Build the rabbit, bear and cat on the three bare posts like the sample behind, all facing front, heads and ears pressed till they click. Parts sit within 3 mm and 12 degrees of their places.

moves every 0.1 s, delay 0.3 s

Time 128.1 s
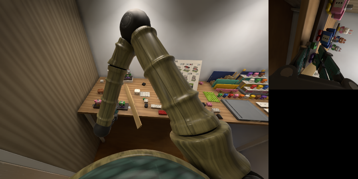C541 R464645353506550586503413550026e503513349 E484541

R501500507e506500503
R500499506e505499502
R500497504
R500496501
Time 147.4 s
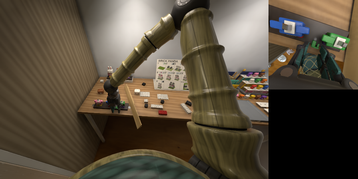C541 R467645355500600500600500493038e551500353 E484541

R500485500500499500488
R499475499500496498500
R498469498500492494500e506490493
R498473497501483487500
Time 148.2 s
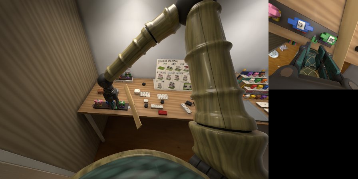C541 R466633354509600502599490507026e551496350 E484541

R498505497513466480500e440490474
R498511500516466482500e438491469
R498513501518466484500e439493466
R498513501520466487500e439496464
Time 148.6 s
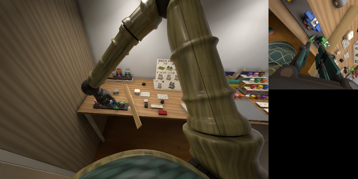C541 R464628352536589528571455554026e530490342 E484541

R499513501521466490500e442502467
R499516501520467493500e457519491
R498519501518471495500e477536521
R499521501511482498500e494541535
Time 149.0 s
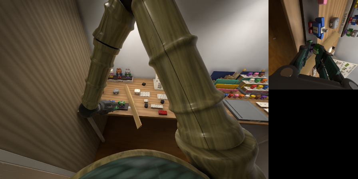C541 R464634353529568567528427562026e505488329 E484541

R499520499505493500500e502536534
R500512498e503522521
hold
hold
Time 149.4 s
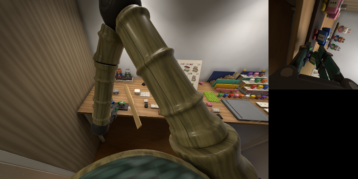C541 R463642353506550586503414550026e493499332 E484541

hold
hold
hold
R500500501
hold
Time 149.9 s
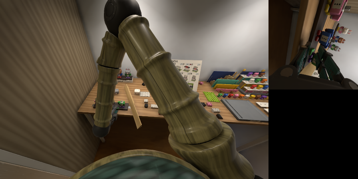C541 R463644353506550587503413549026e494505338 E484541

hold
R501500500
hold
hold
R500503500
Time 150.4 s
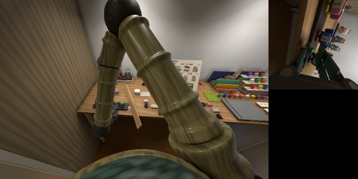C541 R463644353506550587503413549026e494505338 E484541

R500505501499501500500
R500507502499502500500
R500507502
R500504504500501500500
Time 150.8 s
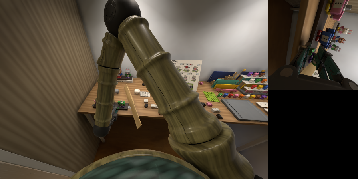C541 R463645353506550587503413550026e494505338 E484541

R500501506e504501504
R500499506e505500504
R501499506e504499502
R500498504e503498501
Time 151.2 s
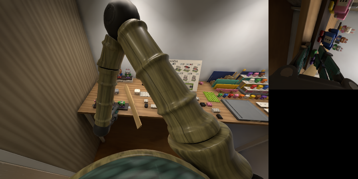C541 R464647355508550586504414550026e493507339 E484541

R500497501
R500496500
R500496500
R500497500
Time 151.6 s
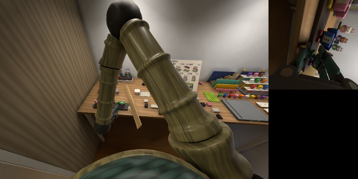C541 R464647357508550586504414550026e495507340 E484541

hold
hold
R500499500500500500474
hold
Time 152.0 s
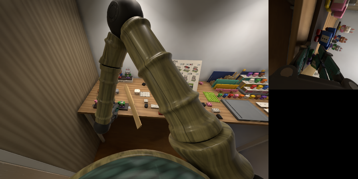C541 R464645357508550586504414550026e496506340 E484541

hold
hold
hold
hold
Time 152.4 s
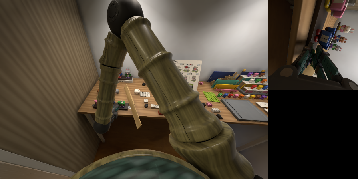C541 R464645357508550586504414550012e496506340 E484541

R500492499
R500481499e512484494
R500466501e524471489
R502456503499503500500e531464485
R504461503495516501500e531471491
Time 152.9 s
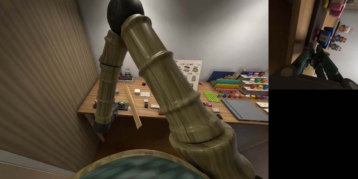C541 R464643356508550586504414550012e496504339 E484541

R505473503491530503500e526487502
R504482503488538505500e524501511
R504487502488541506500e523507517
R505488503489542508500e523510519
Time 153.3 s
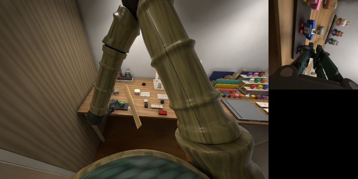C541 R464628358516553583510415552012e508492335 E484541

R504489504490543510500e527511520
R505491506492543512500e531512521
R506492507494542513500e534511519
R507494508496542514500e537509517
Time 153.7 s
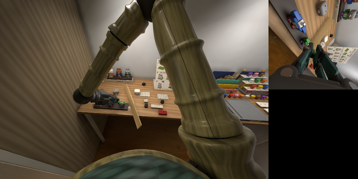C541 R467620359553571547553429546012e519493341 E484541

R507496509498542514500e540508515
R507497511500542514500e542505510
R507497511502542514500e543502506
R507496510505541513500e543497500
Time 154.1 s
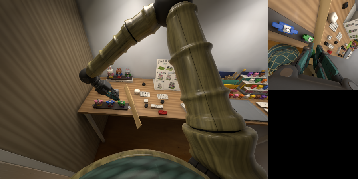C541 R469617361556583509582444513012e533497349 E484541

R507496510507541512500e540493495
R506499511509541511500e536489491
R506501512511541510500
R505506511512541508500
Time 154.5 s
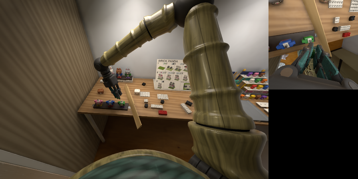C541 R472615367531593482580464451012e551497351 E484541

R504510509513541506500
R503514507514541504500
R502517505513538502500
R502518503509524501500e473485485
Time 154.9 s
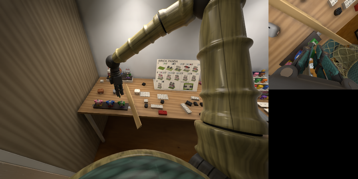C541 R474617372506599486538484409012e563491346 E484541

R501518501504510500500e483498498
R501512501
hold
hold
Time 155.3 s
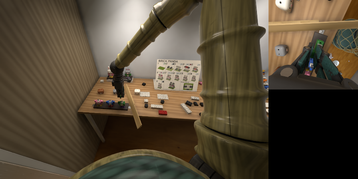C541 R476624374500600500495500400012e554482337 E484541

R500500499
R501500499
R505499496
R511497492
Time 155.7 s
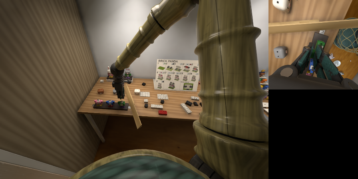C541 R476626374500600500494500400012e552482338 E484541

R519497487
R523500483500500500500
R518509487
R510518493500500500500
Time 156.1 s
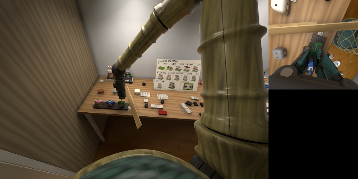C541 R478626372500600500494500400012e554481336 E484541

R503519498
R500512499
R500508499
R500508500
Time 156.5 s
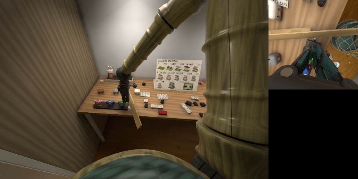C541 R486631367499600500494500400012e556479334 E484541

hold
hold
R500501499
hold
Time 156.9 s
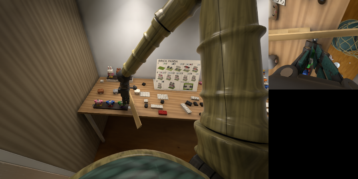C541 R486635367499600500494500400012e553481336 E484541

R500501500500500500500
R500501500500500500511
hold
hold
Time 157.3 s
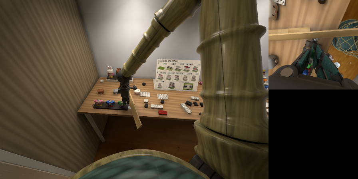C541 R486635367499600500494500400012e553481336 E484541

hold
R500498501
R502492504
R506487513500500500540
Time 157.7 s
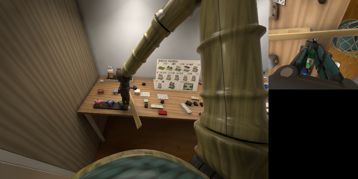C541 R486635367499600500494500400023e553481336 E484541

R514489533500501500540e527508508
R522495551500502500540e532517516
R527502559e529522519
R527504560500502499500e524524520
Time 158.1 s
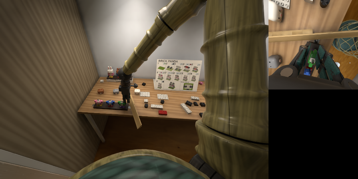C541 R487632370499600500494500400026e556481336 E484541

R526505558
R523507552501502499500
R517509537
R509508521
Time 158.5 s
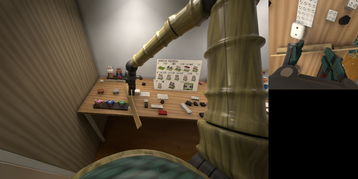C541 R499631397500600500491499400066e569490344 E484541

R503504508501500500500
R500501502
hold
hold
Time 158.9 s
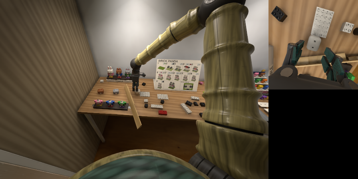C541 R505635411500600500489500401066e573498350 E484541

hold
hold
R499499500
hold
R499499499
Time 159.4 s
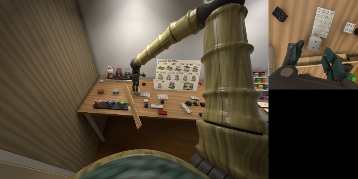C541 R505635411500600500489500401066e573498350 E484541

hold
hold
R501507500
R502516500
R501524500
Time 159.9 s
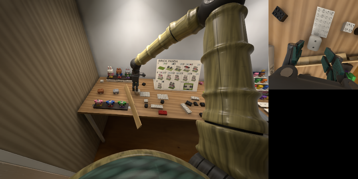C541 R505635411500600500489500401066e573498350 E484541

R501526500
R500521500
R499512500500500500467
R500505499
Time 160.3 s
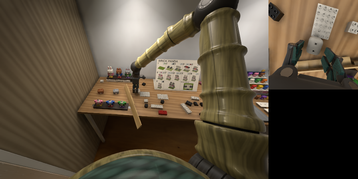C541 R506643411500600500489500401066e571500352 E484541

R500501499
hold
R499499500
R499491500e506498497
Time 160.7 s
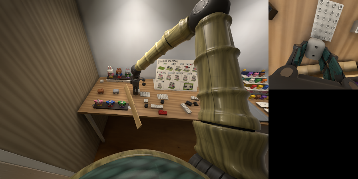C541 R506648411500600500489500401045e569503355 E484541

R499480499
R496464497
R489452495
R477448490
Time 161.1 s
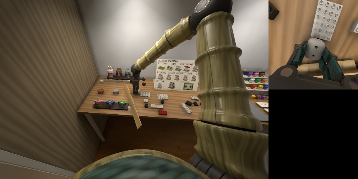C541 R506646411500600500489500401045e570503354 E484541

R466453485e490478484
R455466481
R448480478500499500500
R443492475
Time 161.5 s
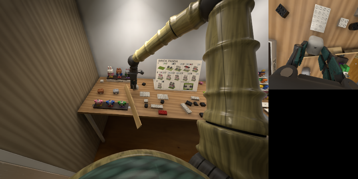C541 R500628408500600500489500401046e571494347 E484541

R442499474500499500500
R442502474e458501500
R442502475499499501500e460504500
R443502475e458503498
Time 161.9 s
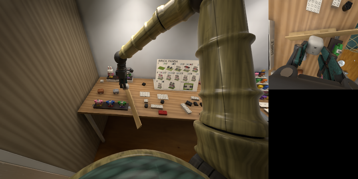C541 R476618397501600501490501400045e558487343 E484541

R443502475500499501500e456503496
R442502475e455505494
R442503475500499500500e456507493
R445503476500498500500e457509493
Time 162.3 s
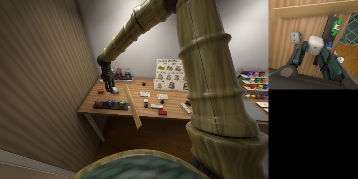C541 R451619386500600500491500400045e538488342 E484541

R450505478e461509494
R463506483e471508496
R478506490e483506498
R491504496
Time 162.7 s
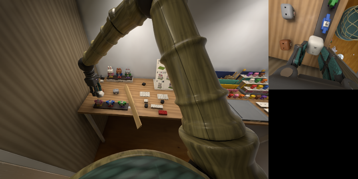C541 R427620375501600500494500400045e519490338 E484541

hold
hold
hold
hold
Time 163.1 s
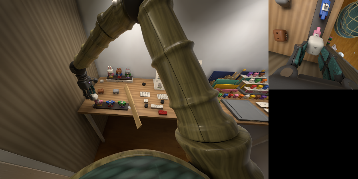C541 R418622371500600500494500400045e509494337 E484541

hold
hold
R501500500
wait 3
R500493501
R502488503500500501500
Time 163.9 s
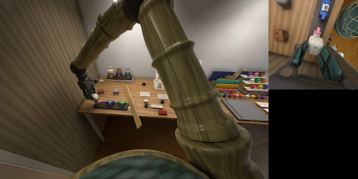C541 R418622371500600500494500400045e510493337 E484541

R510489512500500503500
R519493522500500506500
R523497528500500511500
R525501530500500513500
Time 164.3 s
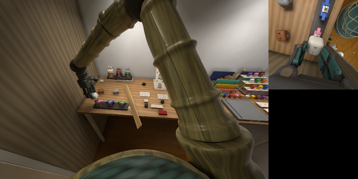C541 R419620372500600500494500400045e511492337 E484541

R524506529500500514500
R521512527501500514500
R515523519501500514500
R508532510500500513500
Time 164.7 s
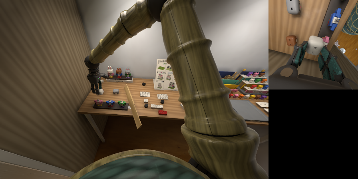C541 R429619385483599500494499400045e527493344 E484541

R502536504500500510500e516527521
R500535500501500506500e504522515
R499526499
R499517499500500500500
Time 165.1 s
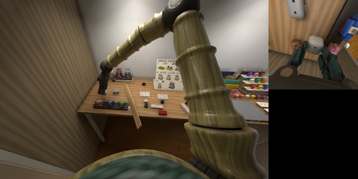C541 R434630392464593500494498400045e544502354 E484541

R500511499
R501508500
hold
hold
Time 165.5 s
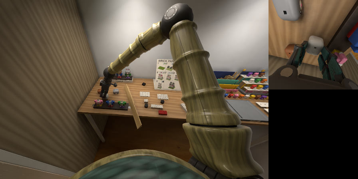C541 R434640392461592501494498400045e544509359 E484541

hold
hold
R500500500500500500517
hold
R500501500
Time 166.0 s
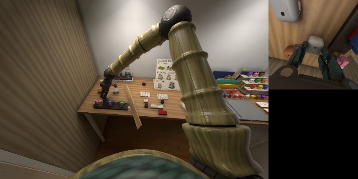C541 R434641392461592501494498400045e543510359 E484541

hold
R500501499500500498500
R500505500500500489500
R501510500500500479500
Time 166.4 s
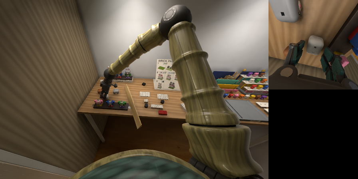C541 R434642392461592501494498400062e543510359 E484541

R501512500500500474500
R502510500500501474471
R502506500500501483500
R500502500
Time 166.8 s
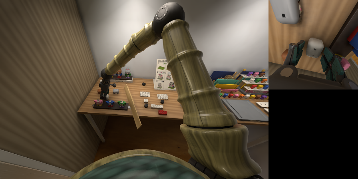C541 R435644392476597500494499400062e532508356 E484541

hold
R501499500
R500493499
R499484499
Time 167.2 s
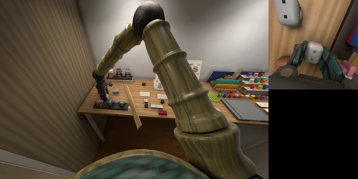C541 R436647392500600500493500400045e516508352 E484541

R497469496
R494458491e511478488
R486456479
R479463469
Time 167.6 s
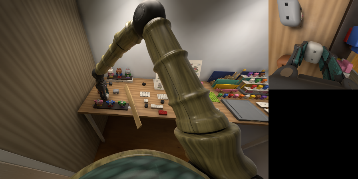C541 R435644392500600500493500400045e516506350 E484541

R474472463
R474480463
R481491473
R489500484
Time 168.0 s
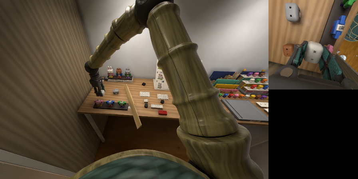C541 R431629386500600501493501400045e517496343 E484541

R495503494
hold
hold
hold
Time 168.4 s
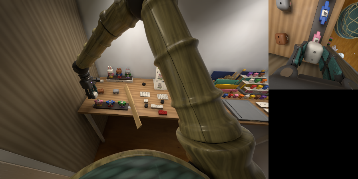C541 R422622372500600500493501400045e511491336 E484541

R509502499
R516504498500499500500
R518508498500499501500
R514512499
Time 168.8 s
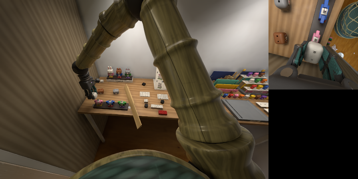C541 R421622371500600500493500400045e511492336 E484541

R507514499
R502513499
R500512500
R500511500
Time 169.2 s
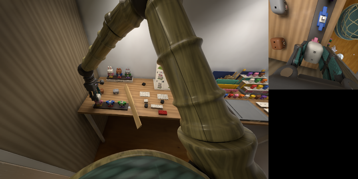C541 R428627371499600500494500400045e515491337 E484541

R500507500e501505505
Re501504504
R501502500
R500500500
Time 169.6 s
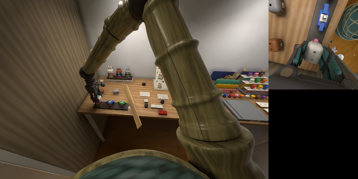C541 R428630371499600500494500400045e513493339 E484541

hold
hold
R500500500499500499517
hold
R500499500500500499500
